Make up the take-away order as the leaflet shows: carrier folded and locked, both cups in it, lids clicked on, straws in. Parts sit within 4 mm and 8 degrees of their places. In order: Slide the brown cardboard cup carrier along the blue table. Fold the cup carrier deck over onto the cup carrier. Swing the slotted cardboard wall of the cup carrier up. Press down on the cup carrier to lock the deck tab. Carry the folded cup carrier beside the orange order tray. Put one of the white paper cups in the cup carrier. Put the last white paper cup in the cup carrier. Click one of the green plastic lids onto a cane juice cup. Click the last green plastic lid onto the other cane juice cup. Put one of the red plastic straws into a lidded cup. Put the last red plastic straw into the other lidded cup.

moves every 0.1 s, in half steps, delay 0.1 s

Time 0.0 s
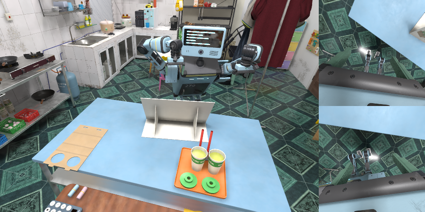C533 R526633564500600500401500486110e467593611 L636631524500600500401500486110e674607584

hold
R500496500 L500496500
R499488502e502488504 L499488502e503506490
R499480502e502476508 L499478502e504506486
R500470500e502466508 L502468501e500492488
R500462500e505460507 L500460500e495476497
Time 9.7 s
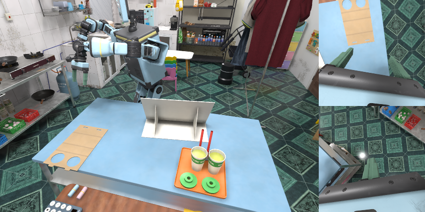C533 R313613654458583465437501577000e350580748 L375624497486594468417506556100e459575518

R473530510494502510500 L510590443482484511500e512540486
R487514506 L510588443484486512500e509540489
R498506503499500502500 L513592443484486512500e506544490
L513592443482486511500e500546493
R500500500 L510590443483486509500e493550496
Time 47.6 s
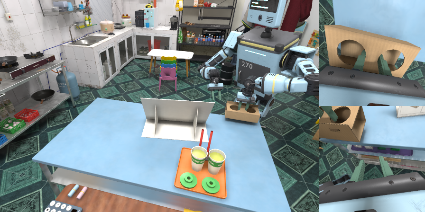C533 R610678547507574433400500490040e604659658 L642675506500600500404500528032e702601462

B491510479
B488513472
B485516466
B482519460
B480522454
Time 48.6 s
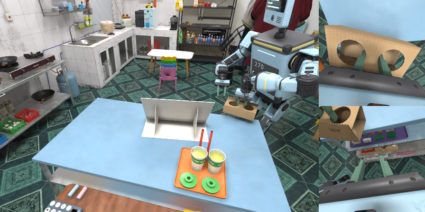C533 R624678566487574434402500519040e650659674 L644675517500600499416500554032e688601458

B469536427
B468537424
B468539422
B467540420
B466540418
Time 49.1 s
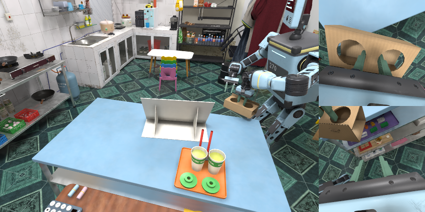C533 R643678580469574440411500546040e699659676 L648675527500600499435500576032e673601458

B466541417
B466541417
B466541418
B466540419
B467540420
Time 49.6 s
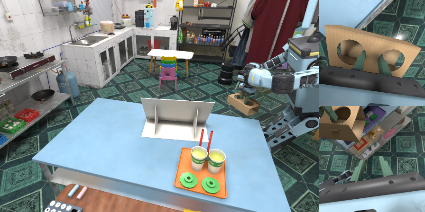C533 R668678588452574453430500572040e750659661 L656675536500600499462500592033e658601462

B468539421
B469538423
B470536427
B471534431
B472532434
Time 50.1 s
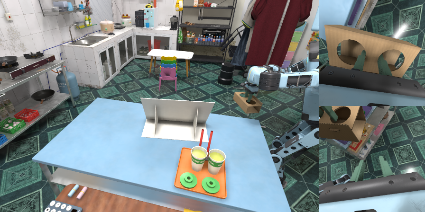C533 R692678588440574470455500589040e793659634 L665675542500600500491500600033e645601471

B474530438
B476527443
B478524449
B480522454
B483519460
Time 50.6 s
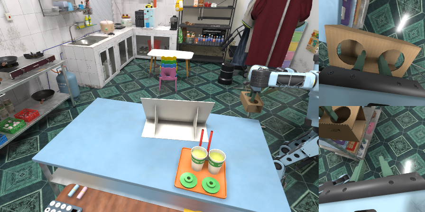C533 R710678583435574484476500597040e819659604 L673675545500600500514500599033e638601480

B485516466
B488513472
B491510478
B493507485
B496504492
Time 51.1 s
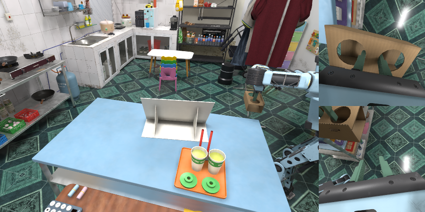C533 R719678579433574492489500599040e830659587 L678675545499600500526500596033e635601486

hold
B498502500
B496505500
B493508499
B490511499
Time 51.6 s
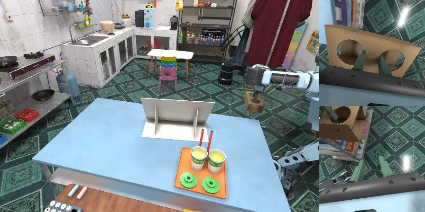C533 R720678578433574493490500600040e830659583 L678675545499600500528501596033e634601485

B488514498
B486516498
B484519497
B481521497
B479523497
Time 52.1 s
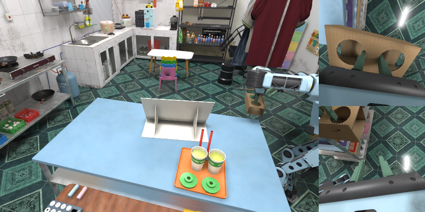C533 R717678568433574494491500600040e828659573 L676675535499600500528500596033e631601476

B478525497
B476528496
B474530496
B473531496
B472533496
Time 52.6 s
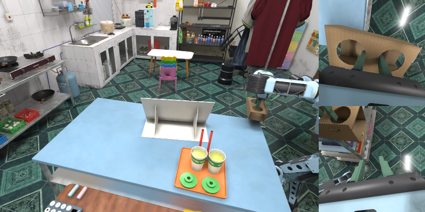C533 R713678550433574495492500600040e824659553 L671675518500600500530500596033e626601459

B470535495
B469536495
B468536495
B467537495
B466538495
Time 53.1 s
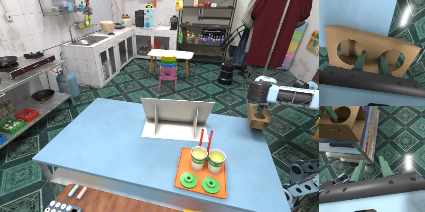C533 R707678526433574496494500600040e818659528 L664675495500600500531500595033e618601437

B466539495
B466539495
B466539495
B466539495
B467539495
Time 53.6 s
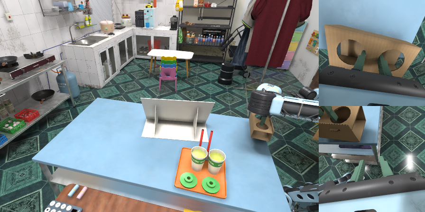C533 R700678500433574497496500600040e811659499 L657675469500600500533500594033e609601413

B467539495
B467538495
B468536495
B469535495
B470534496
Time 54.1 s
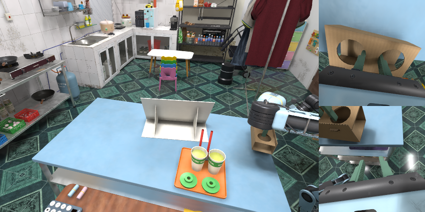C533 R692678474433574499498500600040e803659472 L648675445500600500535500594033e600601389

B472533496
B473531496
B475529496
B476527496
B478525497
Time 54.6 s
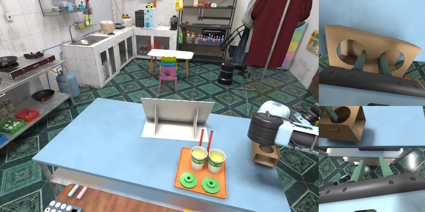C533 R685678453433574500499500600040e796659449 L641675424500600500537500593033e592601369

B480523497
B482521497
B484518498
B486516498
B489513498
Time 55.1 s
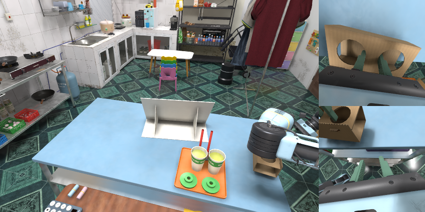C533 R680678438433574500501500600040e791659433 L636675410500600500538500593033e586601355

B491510498
B494507499
B496505500
hold
hold
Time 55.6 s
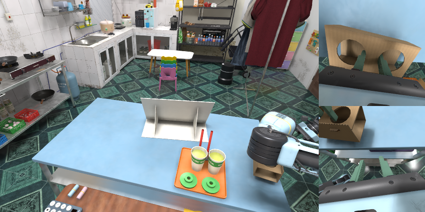C533 R678678432433574501501500600040e789659426 L634675404500600500538500592033e583601350

hold
L483502493500496500500
L463502481500494500500
L442504469500490500500
L429504463500488500500
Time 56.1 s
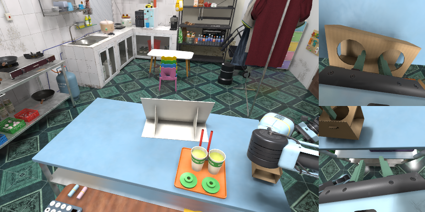C533 R678678432433574501501500600040e789659426 L630675402500600500536500593033e581601346

L425506461500486500500
L431504464500486500500e484494433
L449504473500490500500
L466504483500494500500
L482514492
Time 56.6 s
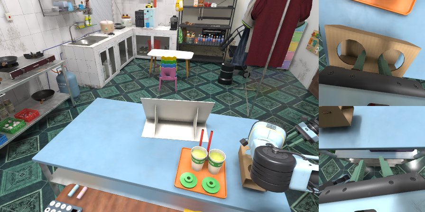C533 R678678432433574501501500600040e789659426 L612677392500600500525500597033e576601327

L494522499
L500524500
L502522501
L502518501
L500514500500500500517
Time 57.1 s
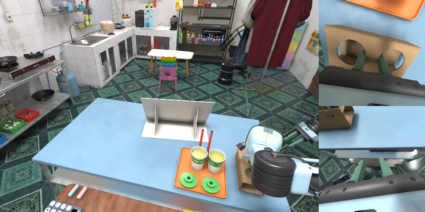C533 R678678432433574501501500600040e789659426 L609682391500600500524500597033e576603326

L500508500
hold
hold
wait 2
L500480500
L496456500500502500540
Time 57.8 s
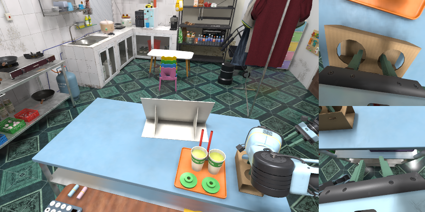C533 R678678432433574501501500600040e789659426 L609684391500600500524500597050e576604327

L476440505500508500540
L452434507500518500540
L428438512500528500535e498470476
L415448515500532500500
L408456516500534500500
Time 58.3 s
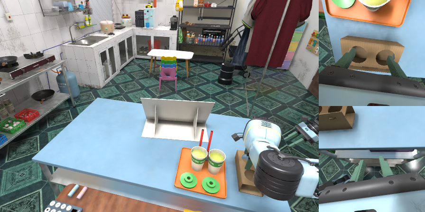C533 R678678432433574501501500600040e789659426 L600669392500600500536500593094e575598321

L406464515500536500500
L408466516501534503500
L416474514499530502500
L436482511500524500500
L459488506502516501500
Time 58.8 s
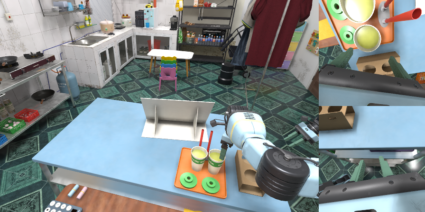C533 R678678432433574501501500600040e789659426 L575659396500600500563500577100e575595320

L480494502501508503500
L493498500
hold
hold
L497516501
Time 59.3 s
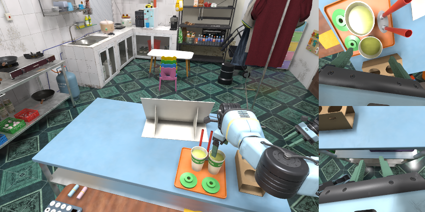C533 R678678432433574501501500600040e789659426 L569657397500600500569500572100e576595321

L493532500e500504504
L492548498e499508506
L493554500
L496548500
L500536500
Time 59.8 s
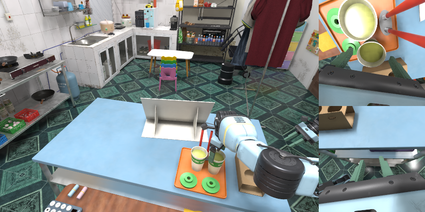C533 R678678432433574501501500600040e789659426 L567668397500600500569500572100e575598322

L500530500
L500522500
L500512500
hold
hold
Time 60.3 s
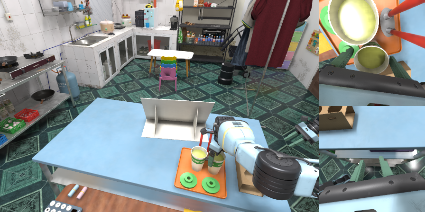C533 R678678432433574501501500600040e789659426 L567674397500600500569500572100e576600323

L500498500500500500473
hold
hold
hold
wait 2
L500482500500500500496
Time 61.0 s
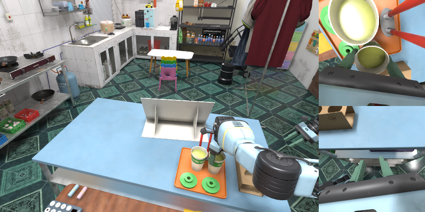C533 R678678432433574501501500600040e789659426 L567674397500600500569500572077e576600323

L504460500
L517434503
L533420503
L549418508e502468501
L562428508e503468506
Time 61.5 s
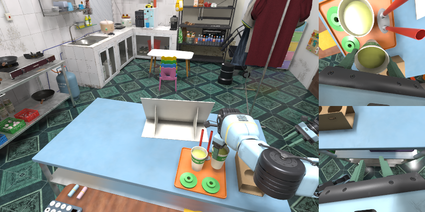C533 R678678432433574501501500600040e789659426 L571661397500600500569500572077e575596321

L576446509
L589468510
L595486511
L595496511
L591504511e507492539
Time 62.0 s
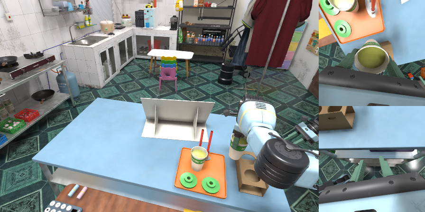C533 R678678432433574501501500600040e789659426 L593649400499600500569500572077e576591325

L581506512498500499500e507490539
L559504509e507494532
L539502504
L518502501
L504500500
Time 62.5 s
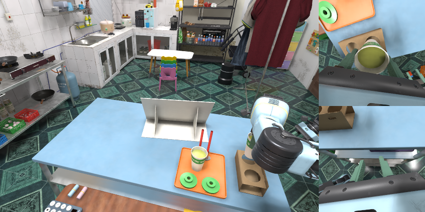C533 R678678432433574501501500600040e789659426 L612650403499600500569501573077e578590335

L500498500
hold
L500502500
L499514502501500498500
L499532502500500496500
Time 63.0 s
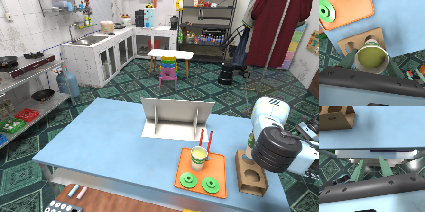C533 R678678432433574501501500600040e789659426 L612651403500600500569500572077e578590335

L499548502
L499558502499500497500
L501560503
L502556501
L500544500e501512505
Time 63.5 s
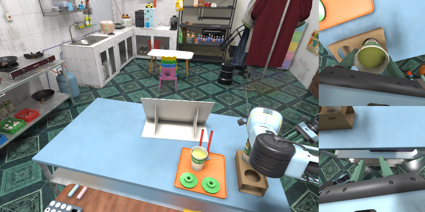C533 R678678432433574501501500600040e789659426 L612666404502600500569499572077e578597336

L500532500
L500522500
L501520498500500500515
L500510500
hold
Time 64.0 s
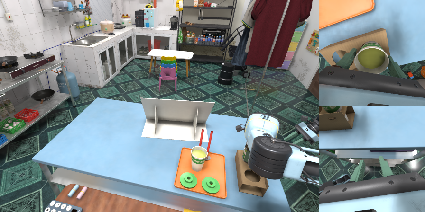C533 R678678432433574501501500600040e789659426 L612674404502600500569499572091e578600337

hold
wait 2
L500478500
L497456501
L481440501500504500500
L460438497500508500508
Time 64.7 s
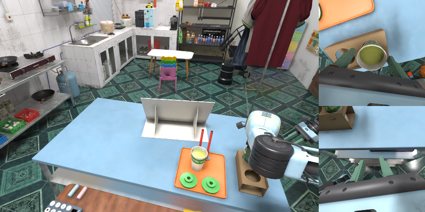C533 R678678432433574501501500600040e789659426 L611668404502600500569499572092e578598336

L429454496500512500500
L405476496499518502500e493488468
L396486495501520503500e495490469
L395486497502520501500
L398488496502520501500
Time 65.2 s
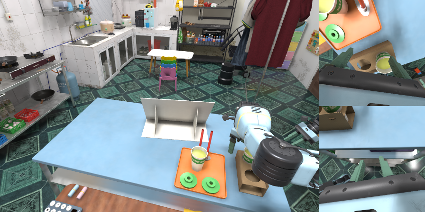C533 R678678432433574501501500600040e789659426 L589658402502600500579499561100e576594328

L396496495501520503500
L395498497501520503500
L396500495501520503500
L403500497501520503500e502498513
L411502497501518503500e502496520
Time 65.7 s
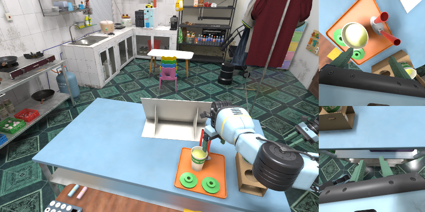C533 R678678432433574501501500600040e789659426 L560657401501600500589499545100e576595326

L433500500501514503500
L456500500501508503500
L478500501
hold
L500500500
